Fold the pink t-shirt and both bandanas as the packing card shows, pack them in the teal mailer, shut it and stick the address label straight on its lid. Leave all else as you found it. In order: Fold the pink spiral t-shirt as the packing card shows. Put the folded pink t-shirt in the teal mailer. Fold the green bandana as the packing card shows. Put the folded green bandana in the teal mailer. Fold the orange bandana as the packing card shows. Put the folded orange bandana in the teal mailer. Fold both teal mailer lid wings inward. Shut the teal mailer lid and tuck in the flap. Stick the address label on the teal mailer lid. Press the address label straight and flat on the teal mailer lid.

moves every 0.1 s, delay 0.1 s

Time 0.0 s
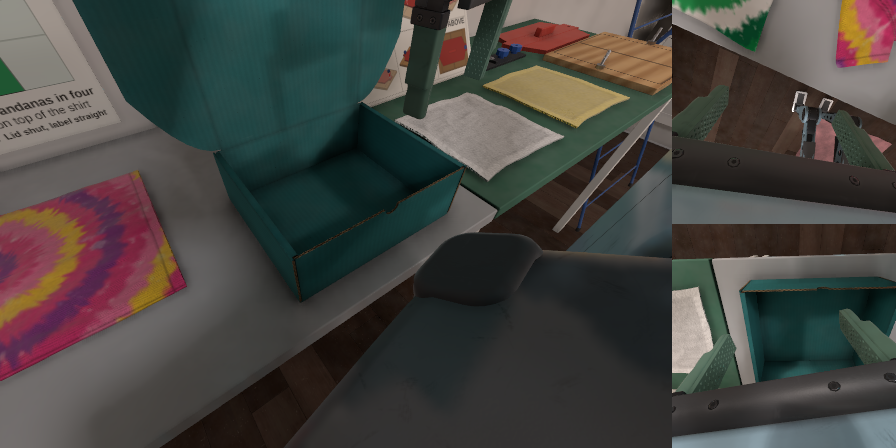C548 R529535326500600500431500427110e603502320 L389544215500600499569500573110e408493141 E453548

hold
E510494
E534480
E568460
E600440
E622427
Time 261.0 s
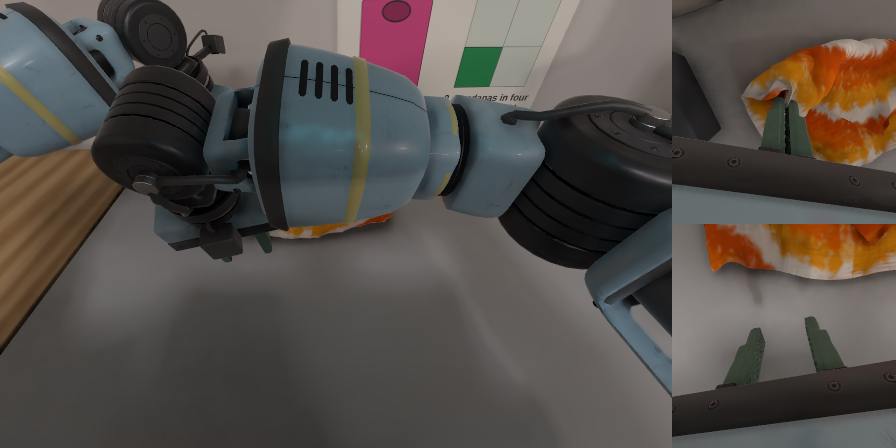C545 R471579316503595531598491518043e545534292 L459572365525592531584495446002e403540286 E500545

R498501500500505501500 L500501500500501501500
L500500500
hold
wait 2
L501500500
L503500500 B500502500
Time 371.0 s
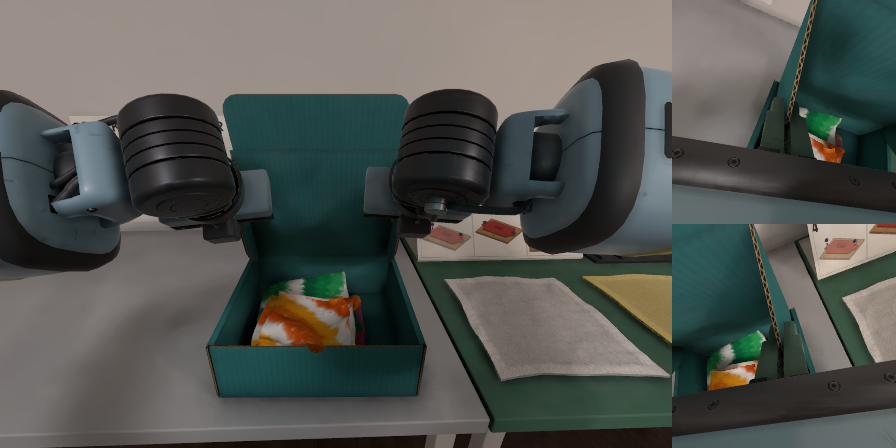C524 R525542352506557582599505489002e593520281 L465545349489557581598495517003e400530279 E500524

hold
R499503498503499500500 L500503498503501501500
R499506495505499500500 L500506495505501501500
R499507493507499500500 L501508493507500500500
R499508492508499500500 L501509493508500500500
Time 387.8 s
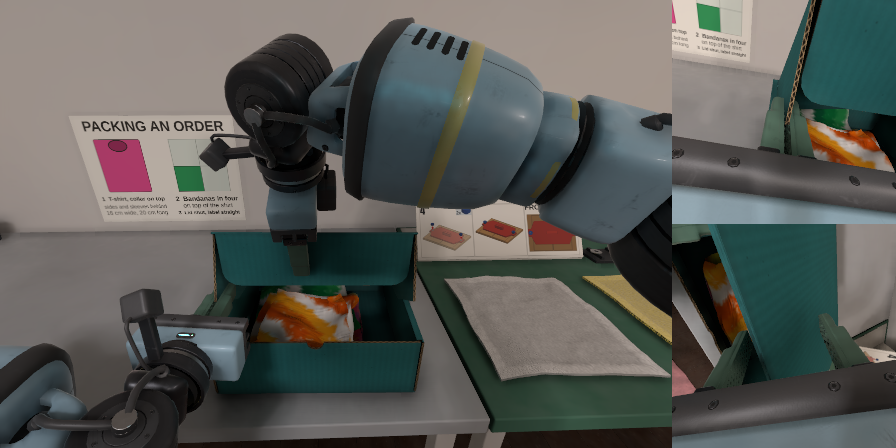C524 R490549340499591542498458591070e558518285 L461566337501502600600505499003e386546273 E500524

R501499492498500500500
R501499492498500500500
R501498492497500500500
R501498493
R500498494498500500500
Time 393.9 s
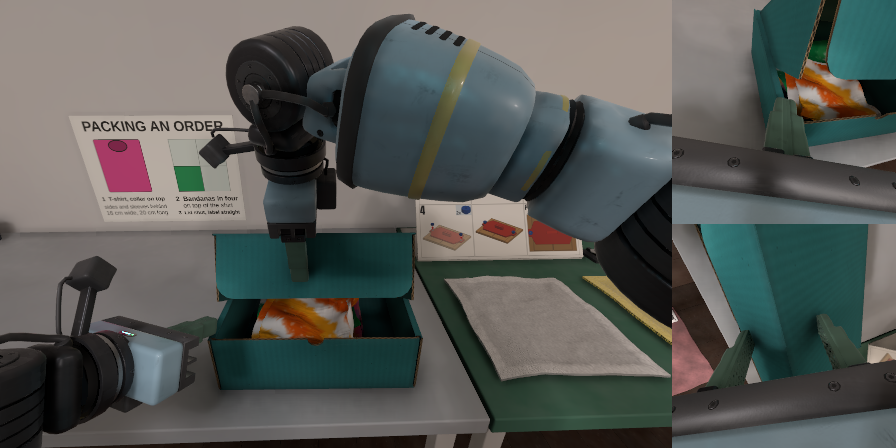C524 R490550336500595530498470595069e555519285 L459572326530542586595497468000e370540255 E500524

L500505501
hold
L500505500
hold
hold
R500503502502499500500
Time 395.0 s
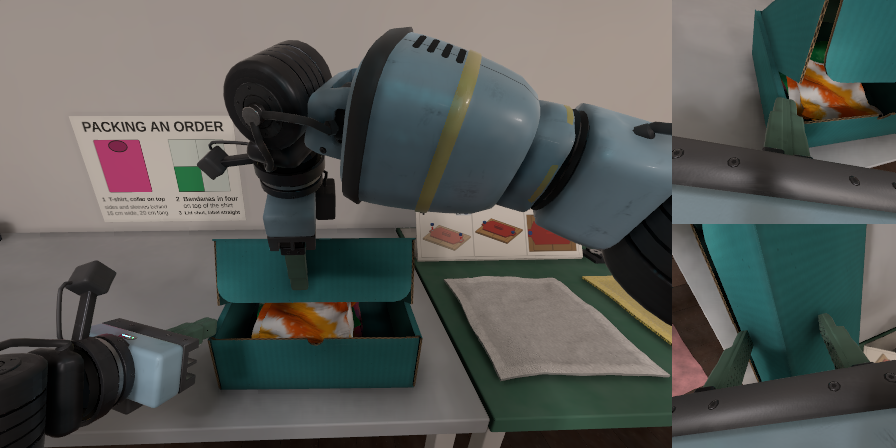C524 R489553336499593536497464593070e558520286 L459573326530541586595497468000e369541255 E500524

R500510501504500501496
R500509500505500500500
R500509499505500500503
R500508498504500500500
R500508498504500500500
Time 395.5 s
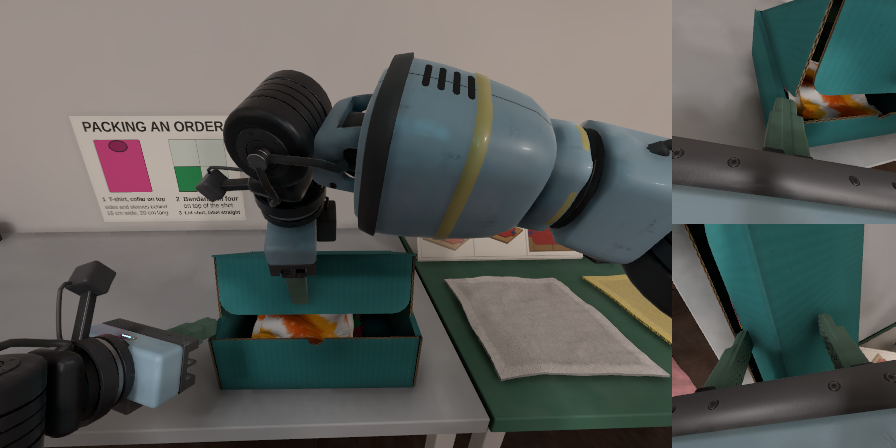C524 R489557335499590544498456590070e562521287 L459573326530541586595497468000e369541255 E500524

R500507499504500500500
R500507499503499500500
R500506500503499500500
hold
R500502501
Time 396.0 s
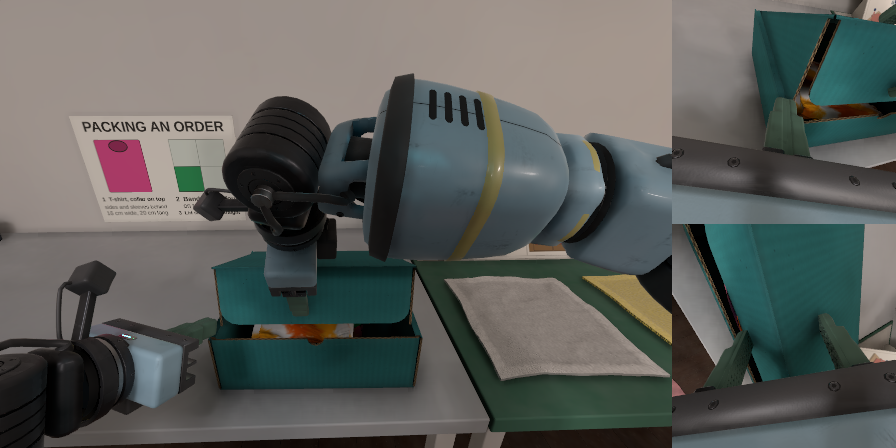C524 R489560334498587549497451587070e564522287 L459573326530541586595497468000e369541255 E500524

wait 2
R500503500501500500500
R500505500502500500500
R500507500503500500500
R500508499504500500500
R500508499504500500500
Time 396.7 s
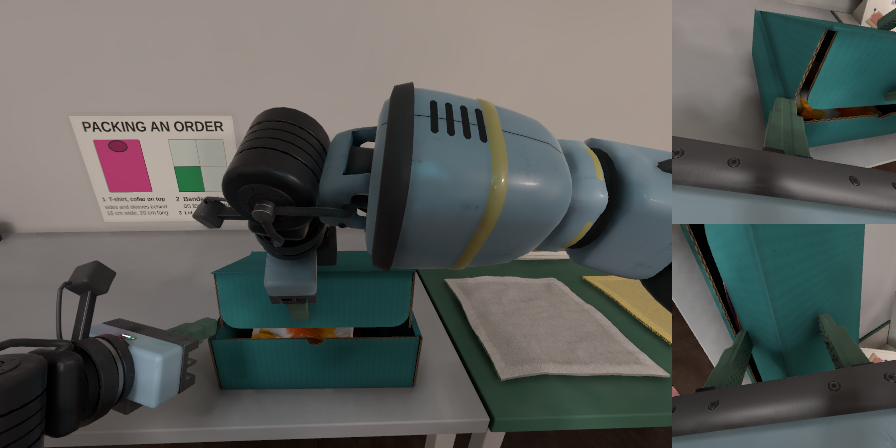C524 R490562334499585553498447585070e565522287 L459573326530541586595497468000e369541255 E500524

R500508500504500500500
R500507500504500500500
R500506500
R500505499498500500500
R500504498493500500500e498499500
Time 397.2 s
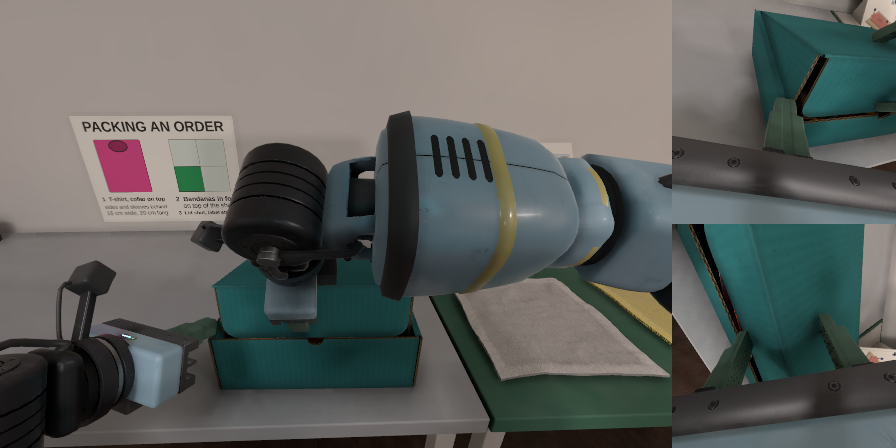C524 R490565333499582558498442582071e566523288 L459573326530541586595497468000e369541255 E500524

R500503497489500499500
R500502496487500499500
R500504494486500499500
R500504494486500500500
R500504495487500500500
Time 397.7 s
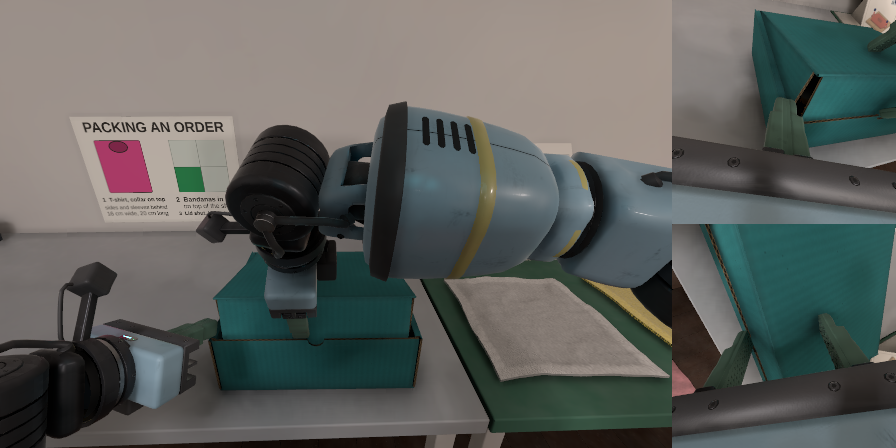C524 R490567331499592539498461592070e563525288 L459573326530541586595497468000e369541255 E500524

R500504495488500500500
R500505496491500499500
R500506497493500499500
R500504498495500500500
hold
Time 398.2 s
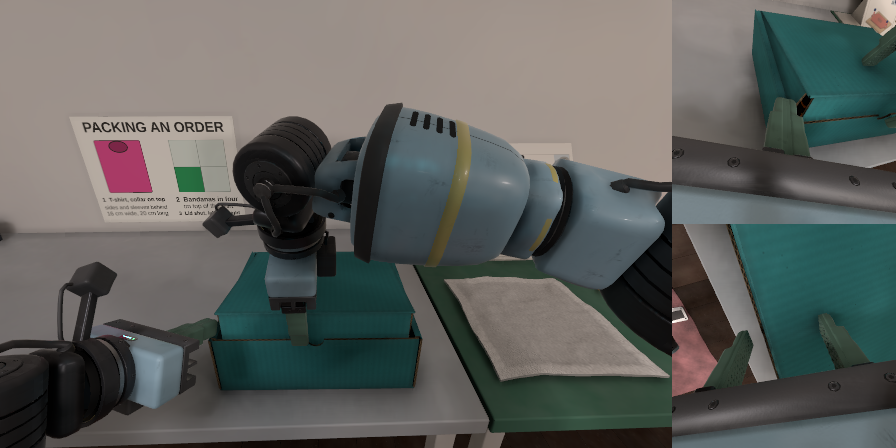C524 R490569328500597522498478597070e560527289 L459573326530541586595497468000e369541255 E500524

hold
R500502500499500500500 L499501500
R500504499498500500500 L497497500
R501505498496500499500 L494493501
R501505497496500499500 L493490501
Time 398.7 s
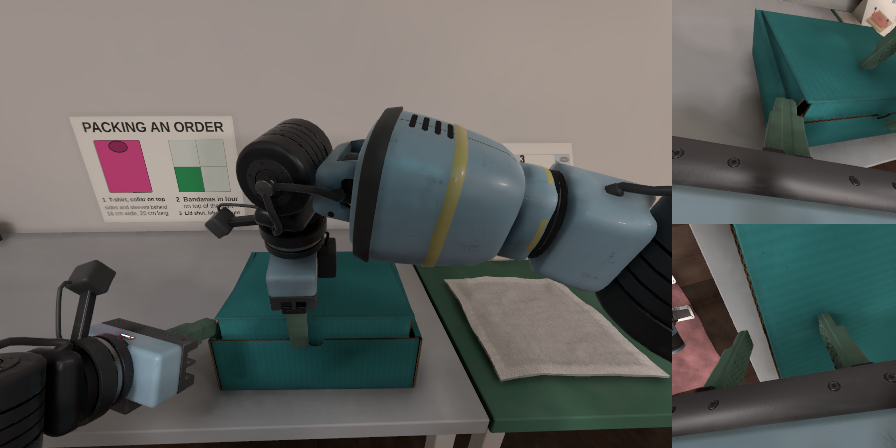C524 R490570328499598520498480598070e560528289 L458572326530542586595497468000e369540253 E500524

R500505497496500500500 L493492500500501501500
R500505498496500500500 L493494501500501502510
R500505498497500500500 L492496502501501504507
R500505498497500500500 L491496503501501506504
R500504499 L490496504501502507500
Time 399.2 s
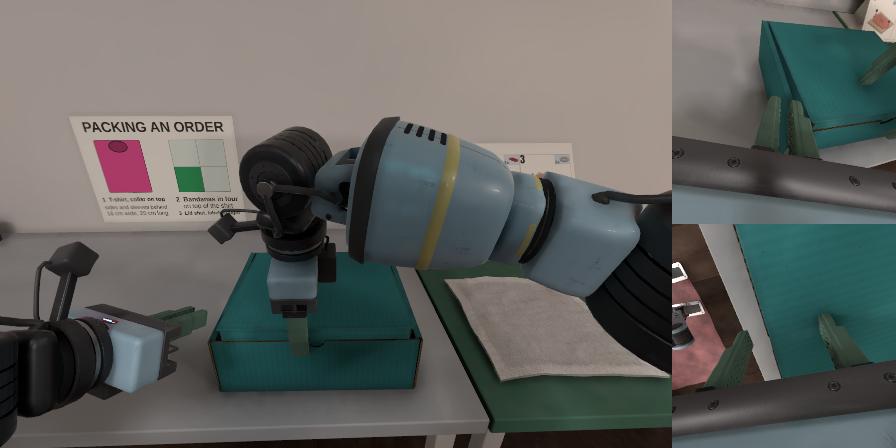C524 R490572327500599513498487599070e559530289 L454569327529543585594501467004e366539250 E500524

R500504499498500500500 L490496504502503509500
R500505499498500500500 L489497505502503511500
R500504499498500500500 L489497506502504512503
R500503499498500500500 L489497506503504513500e499491495
R500503499 L488497506503504514500e500492496
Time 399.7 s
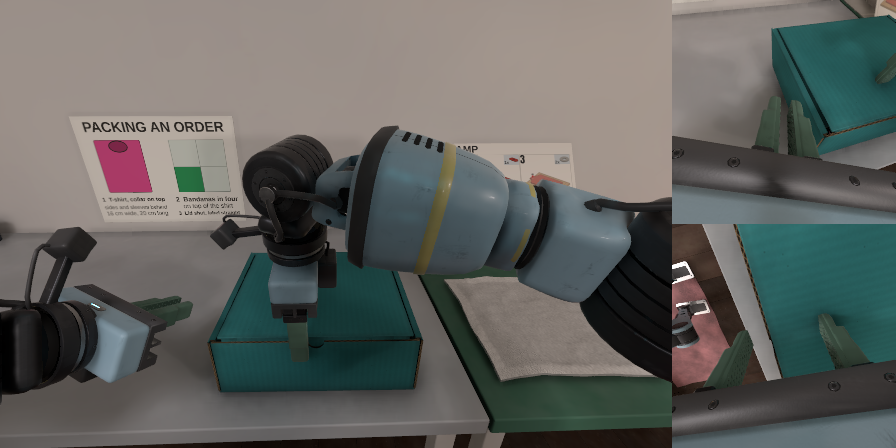C524 R490574326500599510498490599070e559531290 L448567329526545585590520462010e365536247 E500524

R500503499 L488496507503504515500e498499497
R500502500499500500500 L487497508503504516505e499503499
L487498508503505516500e499501498
L488498508503505517500e499501499
L488497509503505517500
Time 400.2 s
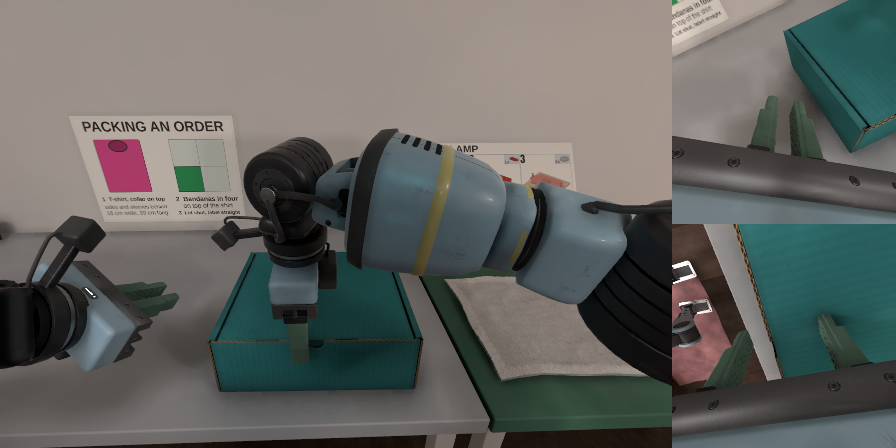C524 R490574326500600509498491600070e559531290 L441565333520547586577547456015e365536245 E500524

L488497509503505518504
L488497508503505518500e500503501
L488498508503505518500
L487499509503505517500
L488497508504505517504
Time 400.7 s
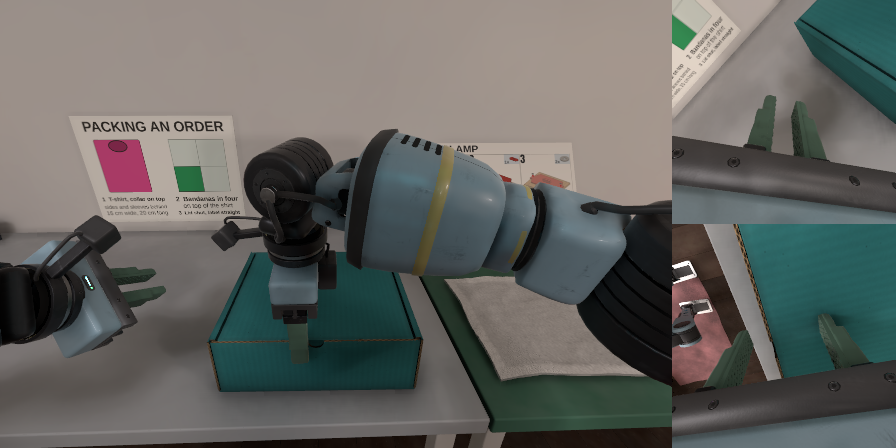C524 R490574326500600509498491600070e559531290 L435564338512548587552572453019e365536246 E500524

L489497508504505516500
L490498508503505516500
L490498507503505515500
L491498507503504514504e499503500
L491498506502504513500e501502501
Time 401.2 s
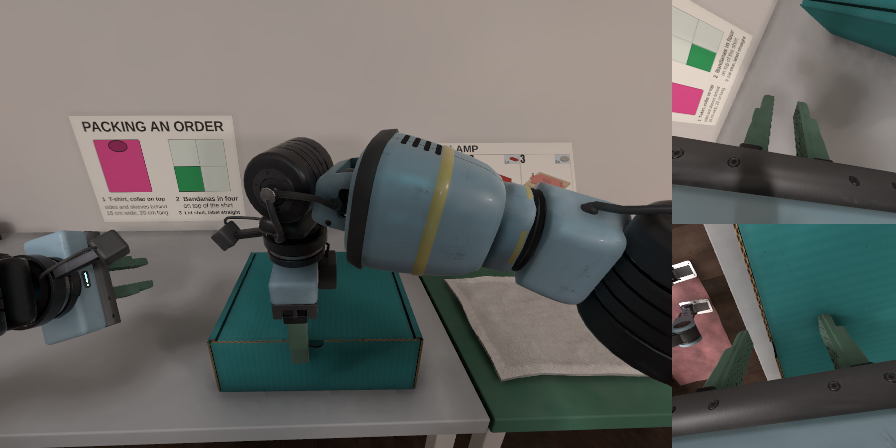C524 R490574326500600509498491600070e559531290 L429562342507545589524586455027e365536245 E500524

L492499506502503512500e501500501
L493498505502503511500
L494498505502503510504
L495499504502502508500
L496499503501502505500
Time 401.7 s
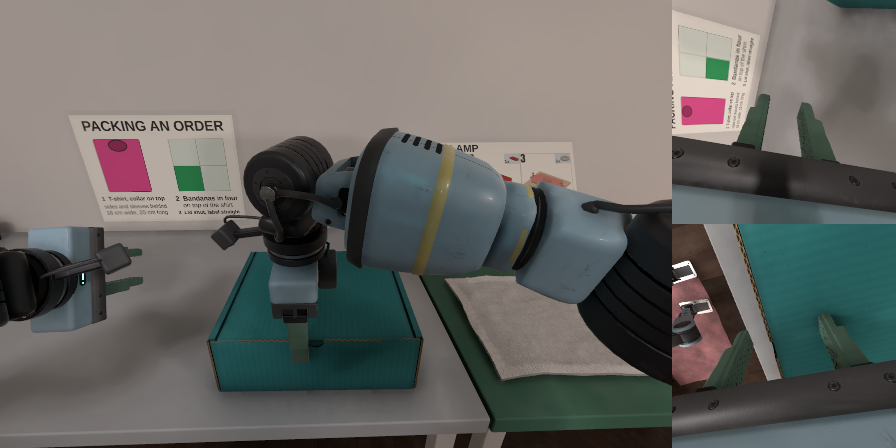C524 R490574326500600509498491600070e559531290 L425561345503543590502590457031e365536245 E500524

L498499501500501503500
hold
hold
hold
R500495500
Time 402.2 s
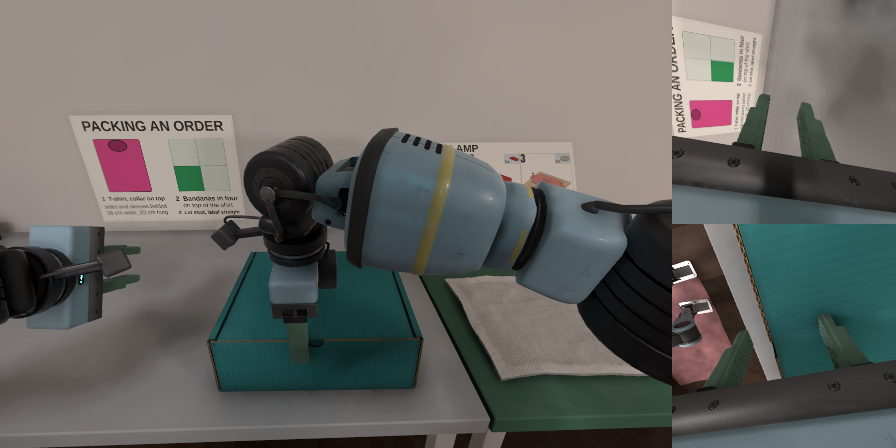C524 R490574326500600509498491600070e559531290 L424561345502543590498590457031e365536245 E500524

R501490500
R501485500
R501483500
R501483500
R503484500500500499493
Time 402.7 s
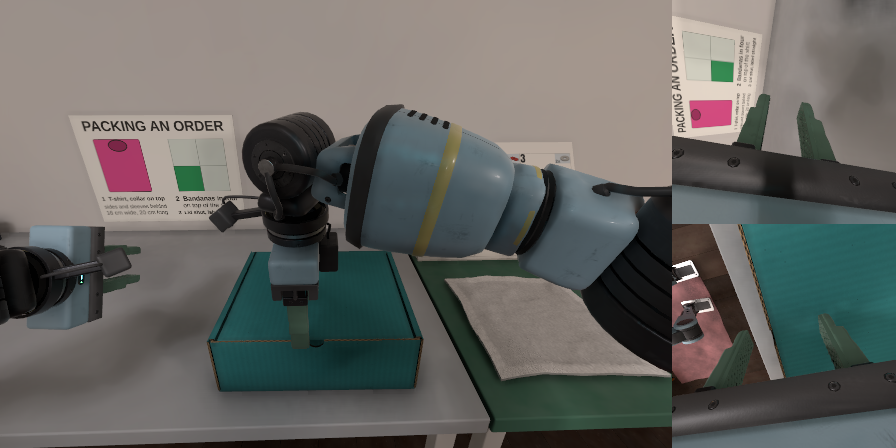C524 R490567326500600509498491600070e558528289 L424561345502543590498590457031e365536245 E500524

R508485501
R515487501501500499494
R526488502501500497500
R535488503502501496493
R543488504502501496500
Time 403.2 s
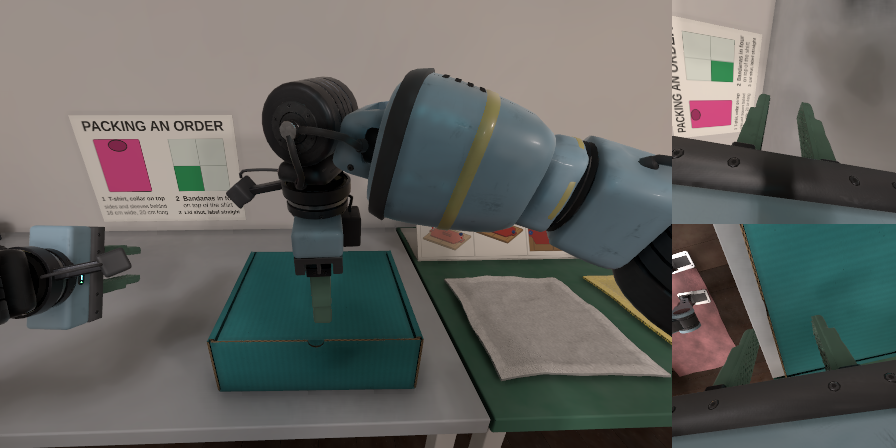C524 R501559327504599511498489599050e565524288 L424561345502543590498590457031e365536245 E500524

R548488505502501495493
R551489505503501494500e535490492
R551490504503501494494
R548490504502501495500
R543492504502501495493
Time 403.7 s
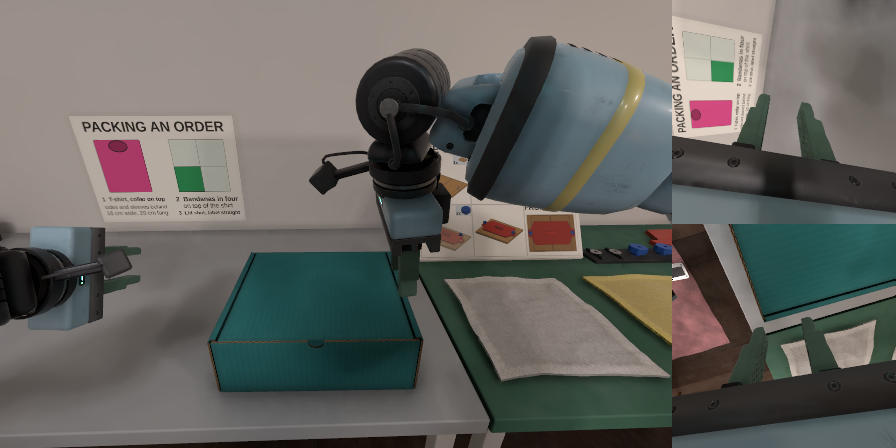C524 R527554329513598515498485599037e584520284 L424561345502543590498590457031e365536245 E500524

R535494503502501496500
R526495502501501497500
R514496501 L500500500
hold
R500500500
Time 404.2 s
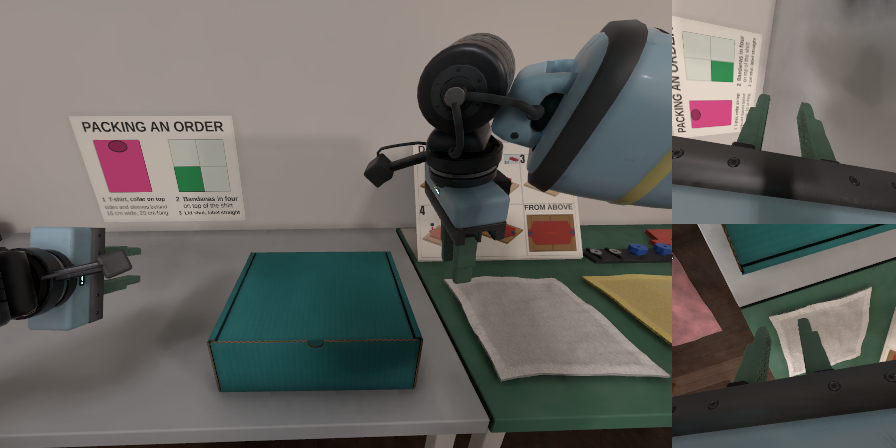C524 R539551330517597517499483599030e591520281 L424561345502543590498590457031e365536245 E500524

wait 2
B500501500
B500503500
B501505500
B501507500
B502509500
